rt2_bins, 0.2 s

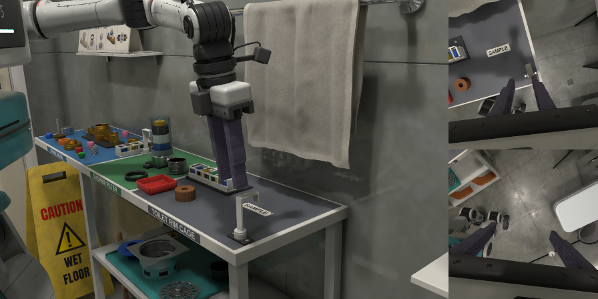R 262 -390 313, 0 0 -100, 0 -100 0, 128. L 527 -41 110, 11 7 -99, 48 -88 -1, 40. Base. Camera 514 -765 352, 0 97 -26, 100 -1 -4

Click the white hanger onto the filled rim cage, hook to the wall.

0 128 128 128 128 128 128 0 130 115 124 129 125 147 175 128 128 128
